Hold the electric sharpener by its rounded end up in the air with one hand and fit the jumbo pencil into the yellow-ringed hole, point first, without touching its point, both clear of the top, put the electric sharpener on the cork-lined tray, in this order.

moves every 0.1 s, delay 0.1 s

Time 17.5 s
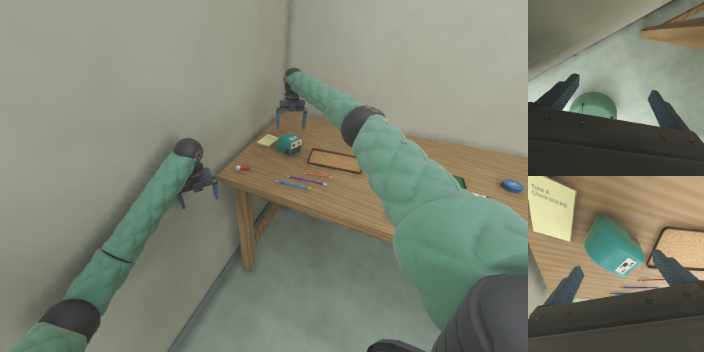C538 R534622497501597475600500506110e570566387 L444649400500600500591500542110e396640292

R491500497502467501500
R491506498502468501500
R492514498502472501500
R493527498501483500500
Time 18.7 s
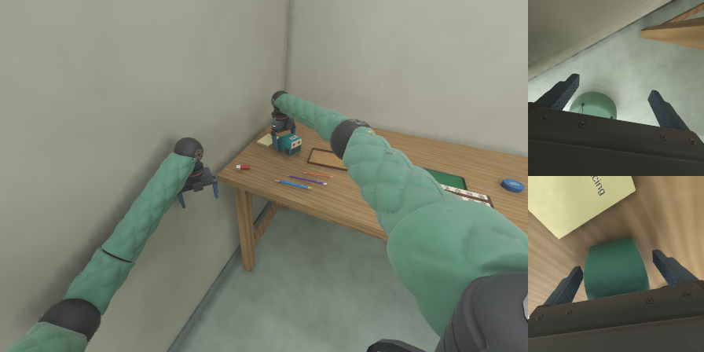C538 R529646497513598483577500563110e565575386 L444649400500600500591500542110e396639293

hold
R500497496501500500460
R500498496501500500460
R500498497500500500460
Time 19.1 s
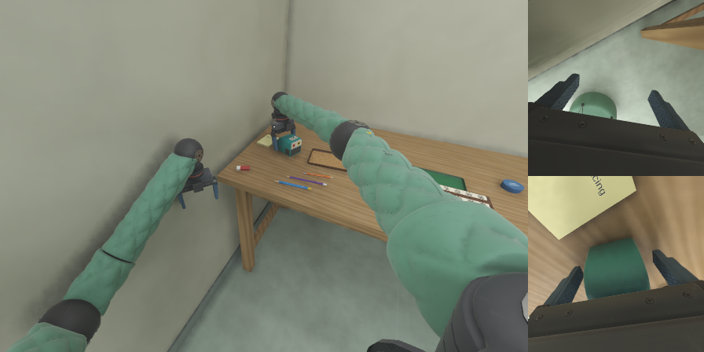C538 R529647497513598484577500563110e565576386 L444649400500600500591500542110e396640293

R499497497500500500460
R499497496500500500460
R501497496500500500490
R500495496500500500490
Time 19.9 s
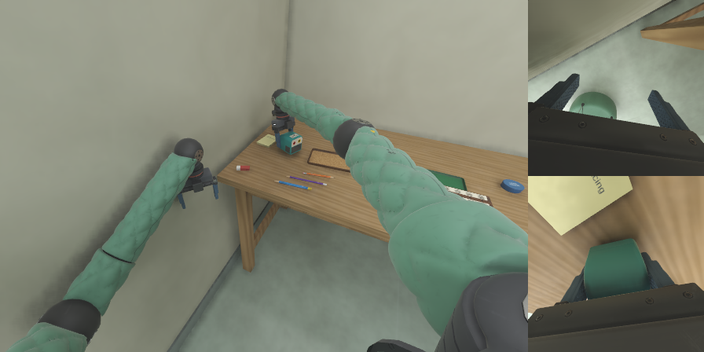C538 R529642497513598484578500563073e567574386 L444649400500600500591500542110e396640292

R520467483500524500500
R523481480499530500500e523501495
R526491479499533500500e527505493
R525491479499534501500e529506492
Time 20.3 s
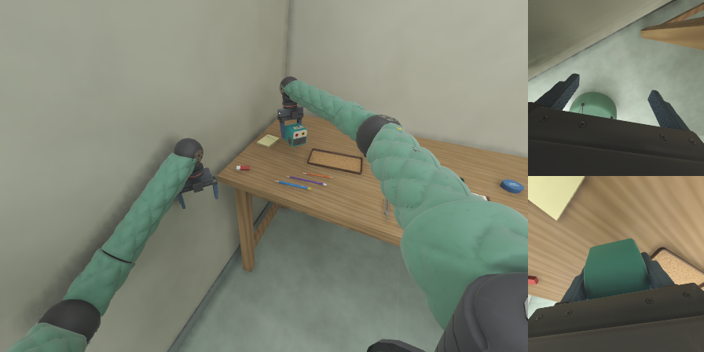C538 R536629492508598481594499535073e584571385 L444649400500600500591500542110e396640293

R527490478499534501500e532508489
R526490478499533501500e531507488
R527489478499534500500e531506487
R526490479499534500500e530506486
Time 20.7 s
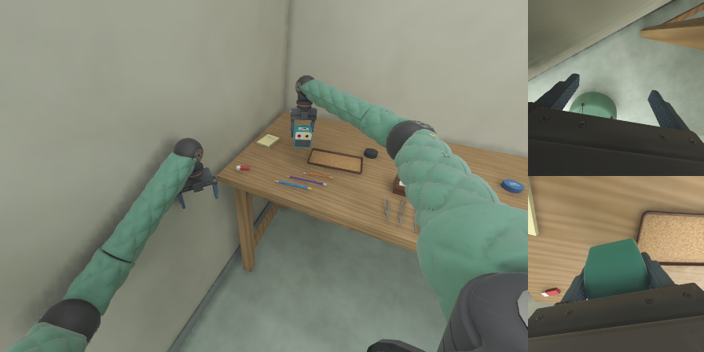C538 R547626483497598480599500488073e604573378 L444649400500600500591500542110e396640292

R526490479499535501500e531506485
R526490480499534501500e531504483
R527490480499533501500e531502482
R524491481499530500500e526501484
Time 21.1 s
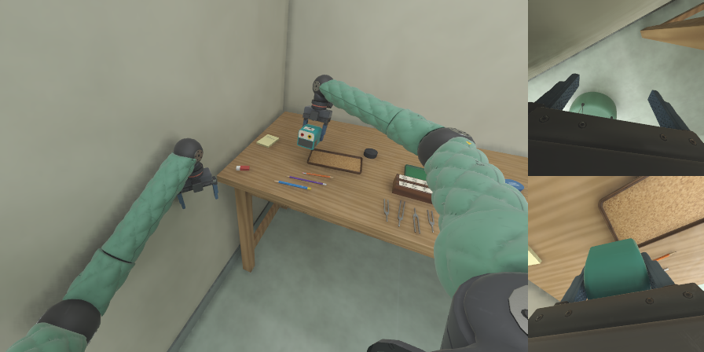C538 R558623475488598483582500442073e622574370 L443649400500600500591500542110e395640293

R519492485500525500500e519501488
R514493489500518500500e512502491
R508495494500510501500e502502499
hold
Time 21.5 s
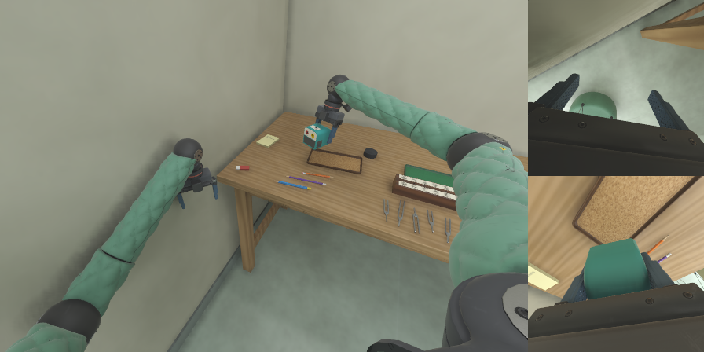C538 R566621470483598489556500417073e634573362 L443649401500600500591500542110e395640293

hold
hold
hold
L502497499
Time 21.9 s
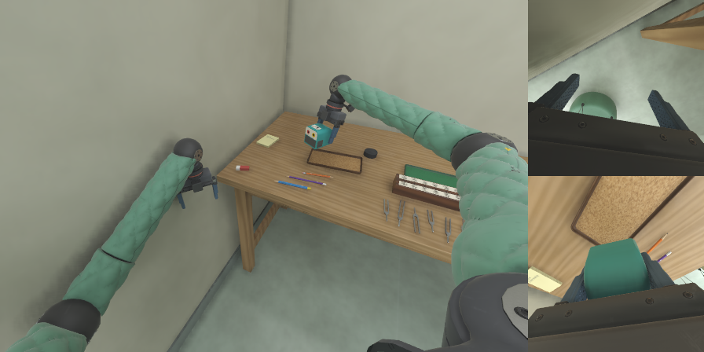C538 R567621469482598489553500415073e635573362 L443649401500600500591500542110e395640293

L507496502e505494508
R500497498 L514494505500499499500e507490513
L522491509500498498500e509486517
L530488511501496498500e512482522
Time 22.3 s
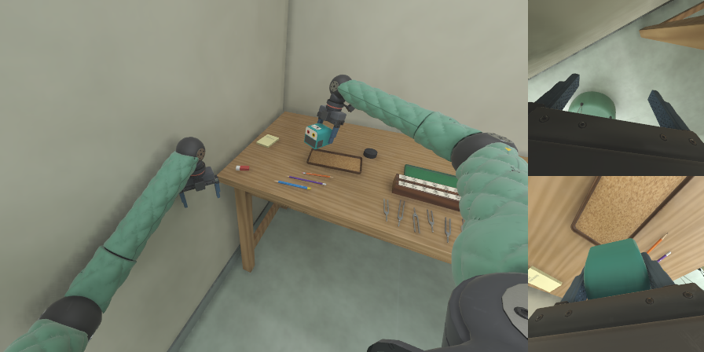C538 R567620469482598489553500415073e635573362 L446648402500600500590500543110e396638295

L538485513501496498500e515477525
L543484514500495498500e518473529
L548482515500495497500e520470531
L552481515499493497500e522466533
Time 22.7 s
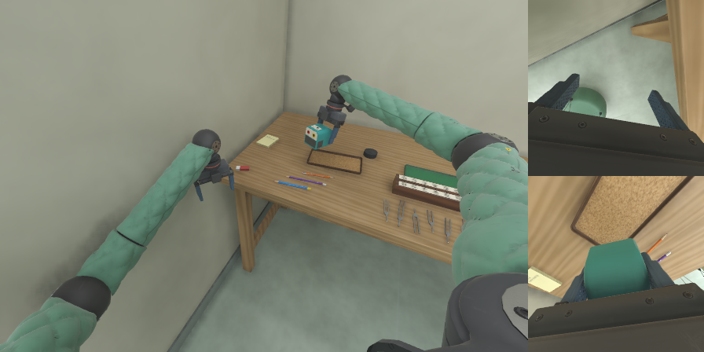C538 R567621469482598489553500415073e635573361 L461644408503600500588497548110e400630303

L555479514499492497500e525462534
L557478513499491498500e528459534
L557478510499490499500e529457532
L557478509499489499500e531455530
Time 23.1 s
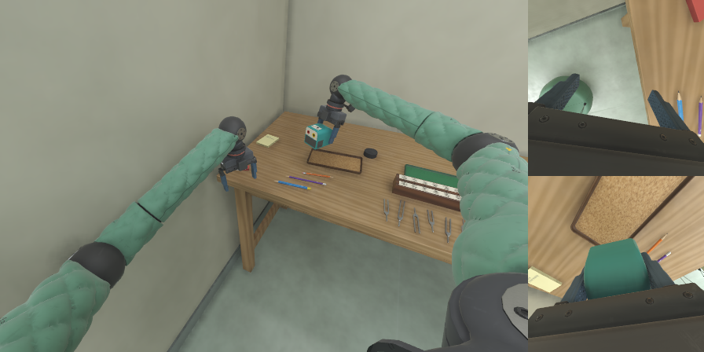C538 R567621469482598489553500415073e635572361 L484636414506600499582496557110e408615316

R499496498 L554479508499488500500e533454528
L551479507499487500500e535453526
R499497499 L547480506499486501500e536454523
L543481505499486501500e536455520
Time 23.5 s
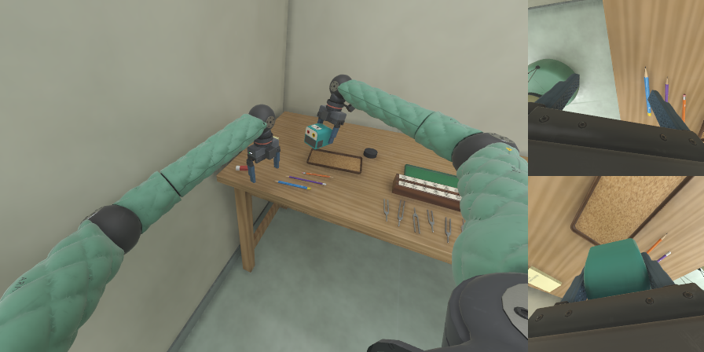C538 R567621469482598489553500415073e635572361 L506628418506600497571498571110e419597327

L539483504500486501500e535457517
L534483504500486502500e535459513
R499496498 L529484504501487502500e536464511
L525485504501487502500e534467508
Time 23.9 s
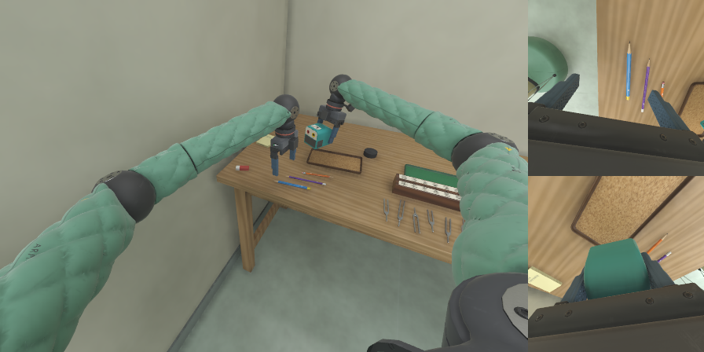C538 R566621469482598489553500415073e634572361 L523622421503600497555501584110e429578334

L520487503501488501500e531474506
L516489503501490501500e529478504
L513490502501492501500e526483502
L510492501501494501500e524489501
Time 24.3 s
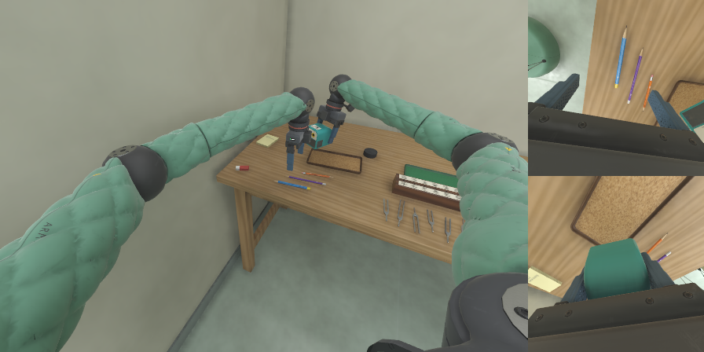C538 R566621469482598489553500415073e634572361 L532617423501600499540501592110e438566336

L506494500501496500500e521494502
L503496500501498500500
L500497499
hold
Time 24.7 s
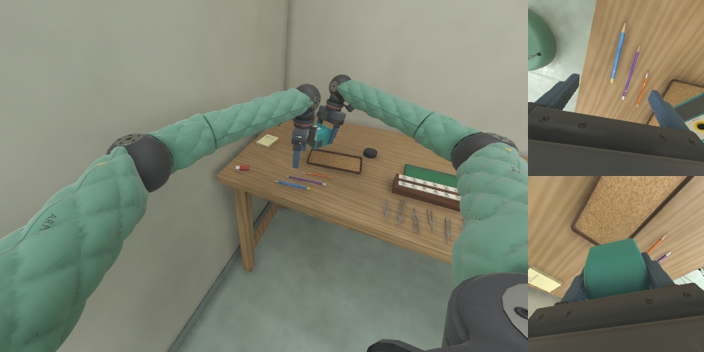C538 R566621469482598489553500415073e634572361 L535616424500600500533500594110e441561337

hold
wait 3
L499497497
L499497496
L499497497
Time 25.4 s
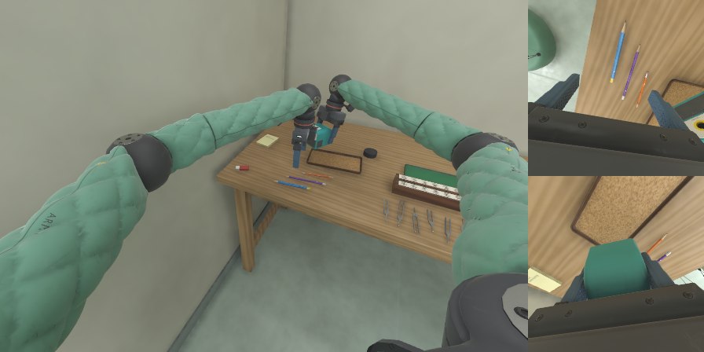C538 R566621469482598489553500415073e634572361 L535615423500600500534500594110e441561337

hold
hold
hold
L499510498500500500460
L499523498500500500460
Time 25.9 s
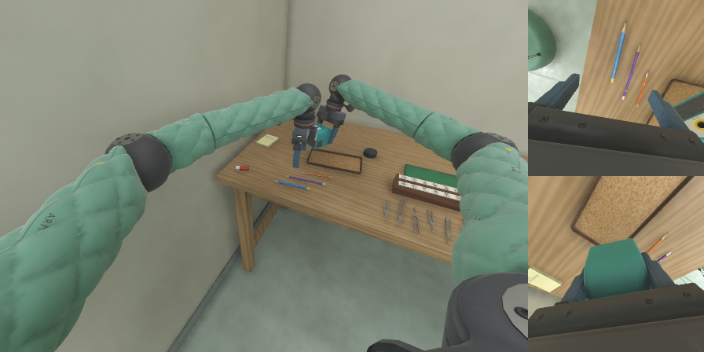C538 R566621469482598489553500415073e634572361 L535615423500600500534500594110e441561337

L499538498500500500460
L500545499500500500460e517527497
L500549498500500500461e517528496
L500544498e517527495
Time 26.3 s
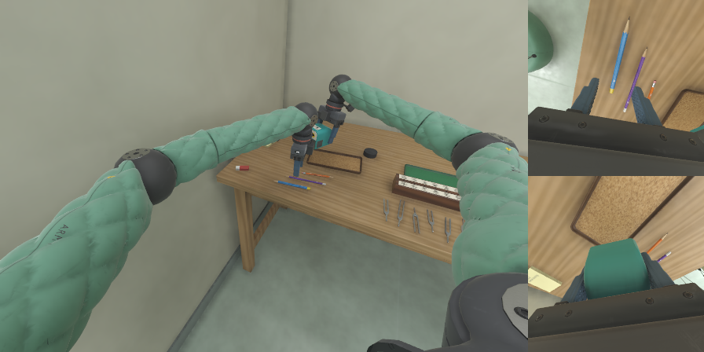C538 R566621469482598489553500415073e634572361 L535632423500600499534501594043e442569336

L499536498e517523496
L499526498
L500511498
L500503498
